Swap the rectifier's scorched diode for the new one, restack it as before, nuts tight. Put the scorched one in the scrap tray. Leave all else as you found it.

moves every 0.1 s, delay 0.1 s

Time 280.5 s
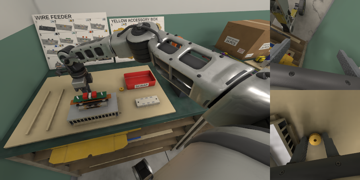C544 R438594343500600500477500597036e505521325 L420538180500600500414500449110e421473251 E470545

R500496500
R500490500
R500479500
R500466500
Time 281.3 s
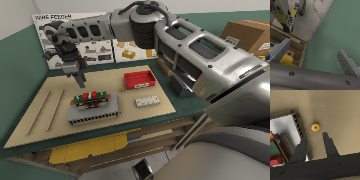C544 R439569341500600500477500597042e508508325 L420538180500600500414500449110e421473251 E470545

R520472471e525472504
R526486462
R528496460
R525501465
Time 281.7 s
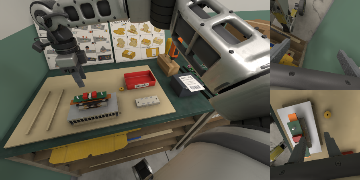C544 R447561329500600501477499597042e517499326 L420538180500600500414500449110e421473252 E470545

R517508475
R509518486
R503522495
R501518499
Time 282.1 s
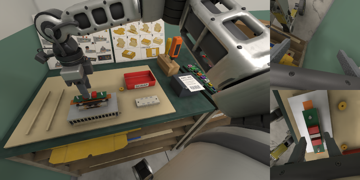C544 R453566320500600500477500597042e524497328 L420538180500600500414500449110e421473252 E470545

R500511500
R500505500
hold
hold
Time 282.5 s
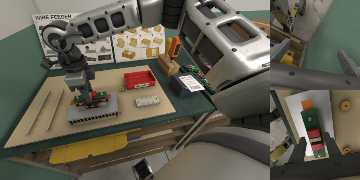C544 R453570320500600500477500597042e523500329 L420538180500600500414500449110e421473251 E470545

R500500500500500500460
R500500500500500500460
R500500500500500500460
hold
hold
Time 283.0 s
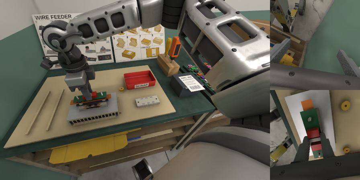C544 R453570320500600500477500597025e523500329 L420538180500600500414500449110e421473251 E470545

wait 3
R500493500
R501486500
R505480503
R512479506
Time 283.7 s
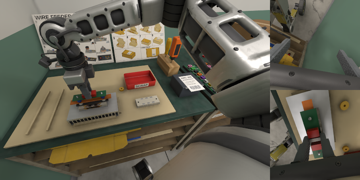C544 R454566320500600500477500597025e525498329 L420538180500600500414500449110e421473251 E470545

R524485513e526490502
R535494519
R544499523
R548500525
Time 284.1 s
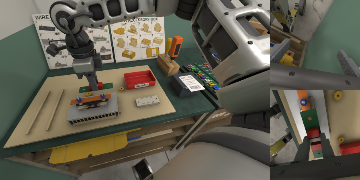C544 R465561326500600500477500597025e539496331 L420538180500600500414500449110e421473252 E470545

R549500526
R548501526
R547504525e544508496
R545510523e540510495
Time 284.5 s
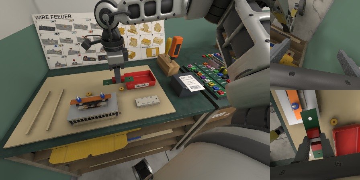C544 R486561337500600500477500597025e560499331 L420538180500600500414500449110e421473251 E470545

R536524519e531515497
R525538513e519518500
R513547507
R504550503
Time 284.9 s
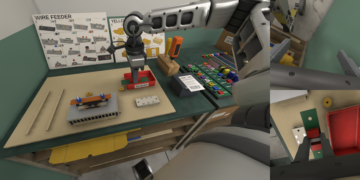C544 R499571344500600500477500597025e569504330 L420538180500600500414500449110e421473251 E470545

R500545500
R500535500
R500523500
R500514500
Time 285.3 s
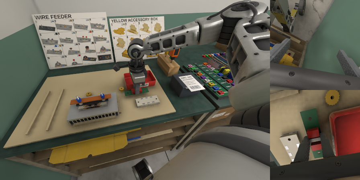C544 R500589344500600500477500597025e567512332 L420538180500600500414500449110e421473251 E470545

hold
R500501500
hold
hold
R500501500500500500517
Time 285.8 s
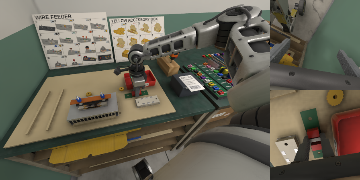C544 R500593345500600500477500597025e567513333 L420538180500600500414500449110e421473252 E470545

hold
hold
hold
R500496500
R500489500
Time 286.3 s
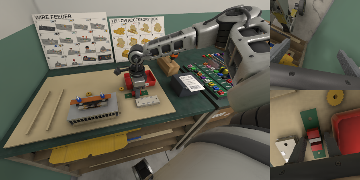C544 R500593345500600500477500597042e567513333 L420538180500600500414500449110e421473251 E470545

R500478500e502488497
R500464500
R498453499
R496448498
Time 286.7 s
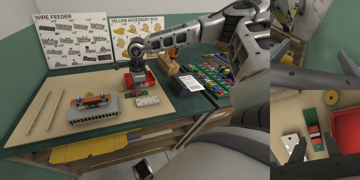C544 R500582345500600500477500597042e569507331 L420538180500600500414500449110e421473251 E470545

R488451493500500500486
R476461485
R465475478e468480502
R457488473e458483503
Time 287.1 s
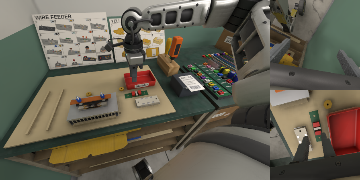C544 R495564341500600501477499597028e566502330 L420538180500600500414500449110e421473252 E470545

R453496471e453488503
R452500470e451492501
R457503473e455495499
R465507478e463499498
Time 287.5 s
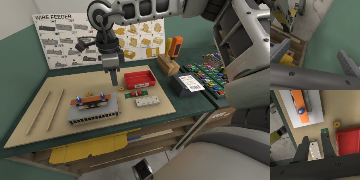C544 R473561328500600501477500597028e542495331 L420538180500600500414500449110e421473251 E470545

R477515486
R489525493
R496527498
R500521500
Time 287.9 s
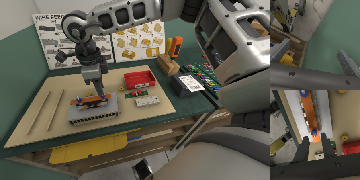C544 R465567323500600500477500597028e535497331 L420538180500600500414500449110e421473252 E470545

R500512500
hold
R500501500
R500500500499500500472
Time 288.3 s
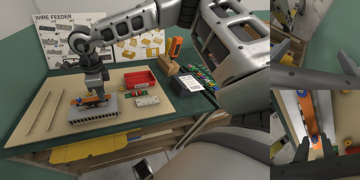C544 R465573322500600500477500597028e534500332 L420538180500600500414500449110e421473251 E470545

hold
hold
hold
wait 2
R500494500
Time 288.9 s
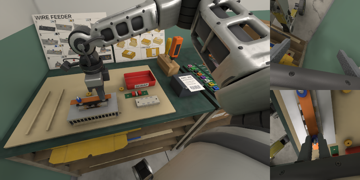C544 R465573322500600500477500597015e534501332 L420538180500600500414500449110e421473251 E470545

R500488500
R500479501
R501474503
R503477510
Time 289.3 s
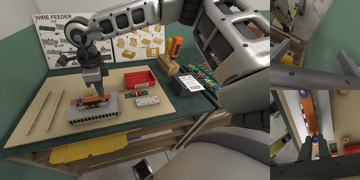C544 R465567323500600499477500597015e535499331 L420538180500600500414500449110e421473251 E470545

R505484520
R508492533
R510499542e509504502
R511508545
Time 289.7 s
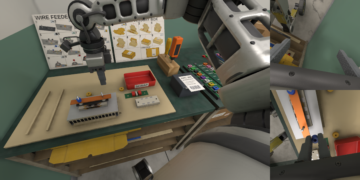C544 R468561336500600499477501597015e539498331 L420538180500600500414500449110e421473251 E470545

R509516541501500500500
R507530530
R505542518
R502548509
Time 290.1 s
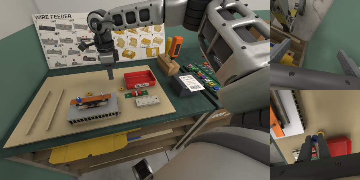C544 R471570348500600500477501597015e540502333 L420538180500600500414500449110e421473251 E470545

R500547503
R500540500
R500531499
R500521499
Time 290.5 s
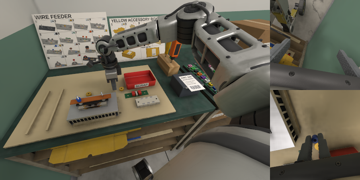C544 R471589350500600500477500597015e539512335 L420538180500600500414500449110e421473251 E470545

R500513500
R500505500
hold
hold
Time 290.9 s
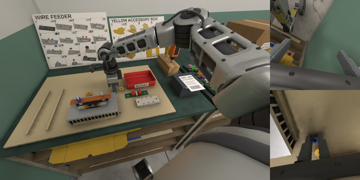C544 R471593350500600500477500597015e538515336 L420538180500600500414500449110e421473252 E470545

hold
R500500500500500500513
hold
hold
hold
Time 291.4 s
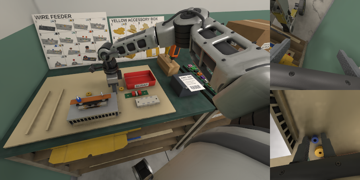C544 R471593350500600500477500597028e538515336 L420538180500600500414500449110e421473252 E470545

R500499500
R500494500
R500487500e500491499
R500476500e502485498
R500465500
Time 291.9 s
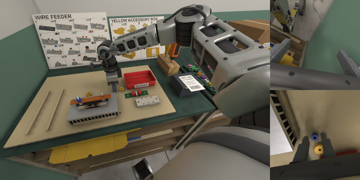C544 R471590350500600500477500597028e538513336 L420538180500600500414500449110e421473251 E470545

R499455499
R497451497
R492454491
R485462483
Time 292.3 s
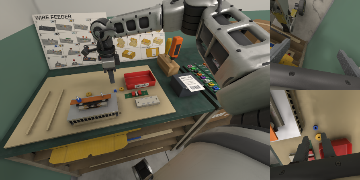C544 R470571349500600500477500597028e540505334 L420538180500600500414500449110e421473251 E470545

R476475473
R469486466e472488491
R466495462e468491490
R465498462e466494489
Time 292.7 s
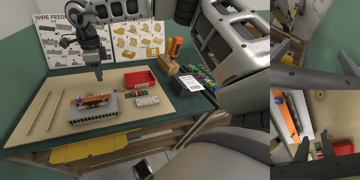C544 R460561337500600500477500597028e533498331 L420538180500600500414500449110e421473251 E470545

R466500462
R468501465
R475507472
R483514480
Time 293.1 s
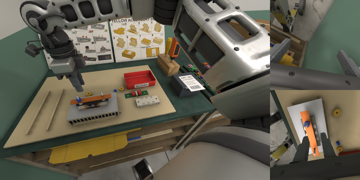C544 R446561321500600500477500597028e518497326 L420538180500600500414500449110e421473252 E470545

R491522490
R497526497
R500523500
R500515500
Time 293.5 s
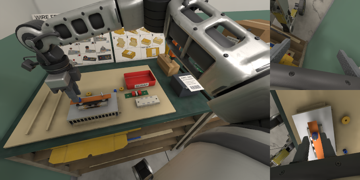C544 R442570317500600500477500597028e513501325 L420538180500600500414500449110e421473252 E470545

hold
hold
R500500501
R500500501500500500472
